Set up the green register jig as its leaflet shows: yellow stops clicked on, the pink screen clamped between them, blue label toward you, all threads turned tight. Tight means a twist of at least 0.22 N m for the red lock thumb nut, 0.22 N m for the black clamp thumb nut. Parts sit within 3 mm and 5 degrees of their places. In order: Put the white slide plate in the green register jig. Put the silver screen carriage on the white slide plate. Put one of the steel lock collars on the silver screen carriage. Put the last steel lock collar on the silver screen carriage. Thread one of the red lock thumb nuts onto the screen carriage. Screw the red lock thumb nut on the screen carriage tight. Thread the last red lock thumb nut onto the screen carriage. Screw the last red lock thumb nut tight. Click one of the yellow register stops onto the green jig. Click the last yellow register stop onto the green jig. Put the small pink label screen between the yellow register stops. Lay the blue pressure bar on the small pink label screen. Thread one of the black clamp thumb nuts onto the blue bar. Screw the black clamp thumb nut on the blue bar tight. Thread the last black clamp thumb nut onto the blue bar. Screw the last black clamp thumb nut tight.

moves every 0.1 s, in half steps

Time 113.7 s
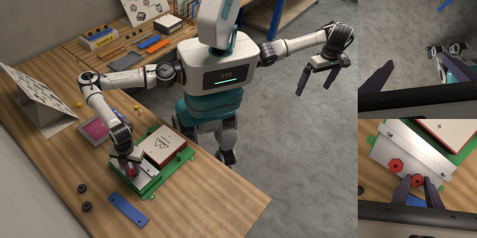C549 R447734388500600500593500463034e407664452 L641683455500600500404500471128e673650514

R500498498500608500500
R500498498500608500500
R500496498500608500500
R500496498500606500500
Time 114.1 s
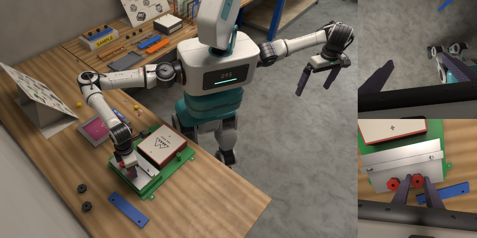C549 R447734388500600500535500406034e407663451 L641683455500600500404500471128e673650514

R500496498500606500500
R500496498500608500500e498506500
R500496498500608500500
R500494498500600500500
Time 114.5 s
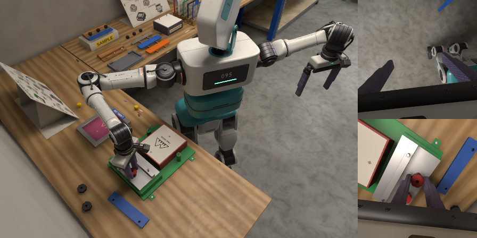C549 R447734388500600500456500410034e407664451 L640683455500600500404500471128e673650514

R500494498500562500500
R500494498500522500500
hold
hold
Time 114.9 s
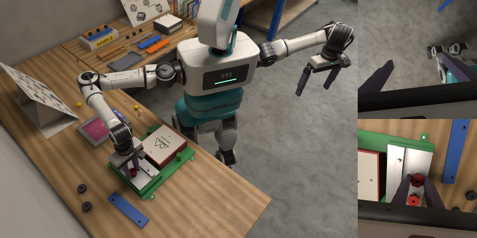C549 R447734388500600500433500426034e407664451 L641683455500600500404500471128e673650514

R500500500500500500500
hold
hold
hold
R500500500500500500512
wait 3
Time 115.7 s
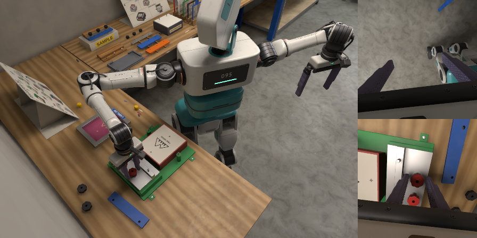C549 R447734388500600500433500426046e407664452 L641683455500600500404500471128e673650514

R500500500500496500500
R500498500500460500500
R500498500500418500500
R500500500500396500500
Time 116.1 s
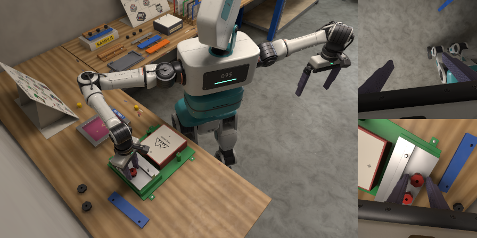C549 R447734388500600500468500405046e407663451 L641683455500600500404500471128e673650514

R500502500500392500500
R500502500500390500500
R500502500500390500500
R500500500500390500500
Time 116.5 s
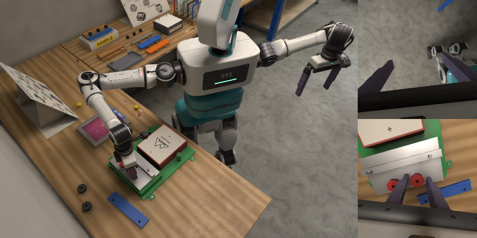C549 R447734388500600501549501413046e407663451 L641683455500600500404500471128e673650514

R500500500500392500500
R500500500500392500500e498508500
R500500500500390500500
R500500498500390500500
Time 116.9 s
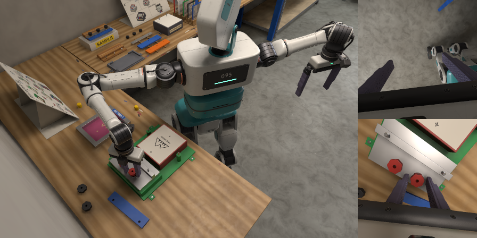C549 R447734388500600501598500478046e407664451 L641683455500600500404500471128e673650514

R500500500500390500500
R500500500500392498500
R500500502500392498500
R500500500500390500500
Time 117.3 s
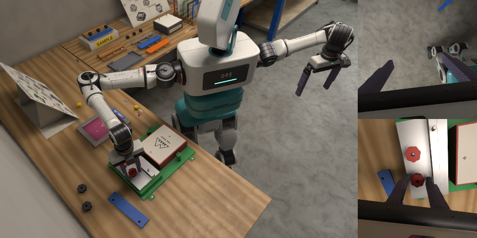C549 R447734388500600500582500557046e407663451 L641683455500600500404500471128e673650514

R500500500500390500500
R500500500500392500500
R500500500500392500500
R500500500500390500500
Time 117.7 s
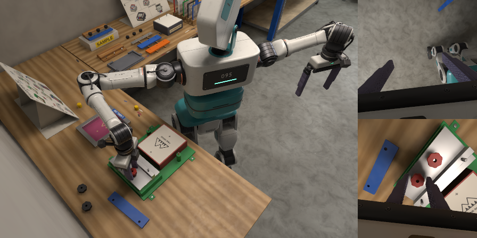C549 R447734388500600500512500599046e407663451 L641683455500600500404500471128e673650514

R500500500500390500500e498508500
R500500500500390500500
R500500498500390500500
R500500500502392500500
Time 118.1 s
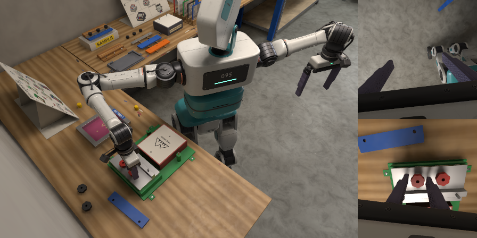C549 R447734388500600500434500576046e407664451 L641683455500600500404500471128e673650514

R500500500502392500500
R500500500500390500500
R500500500500390500500
R500500502500392500500
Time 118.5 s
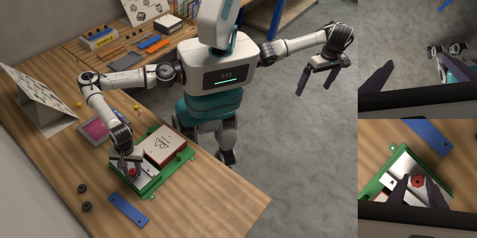C549 R447734388500600500400500502046e407664451 L641683455500600500404500471128e673650514

R500500500500394500460
R500500500500426500460
R500500500500468500460
hold
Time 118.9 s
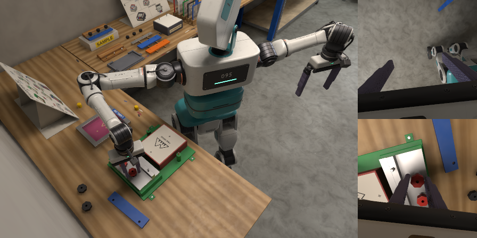C549 R447734388500600500409500459032e407663451 L641683455500600500404500471128e673650514

R500500500500500500461
R500500500500500500500
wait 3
R500500500500546500500
R500500500500594500500
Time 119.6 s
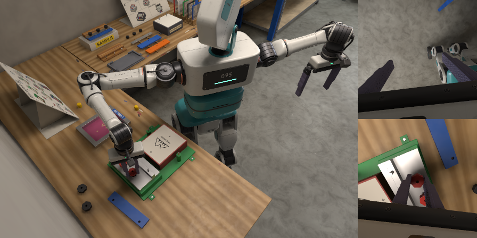C549 R447734388500600500402500482031e407663451 L641683455500600500404500471128e673650514

R500500500500608500500e498506500
R500500500500608500500
R500500500500610500500
R500500500500610500500
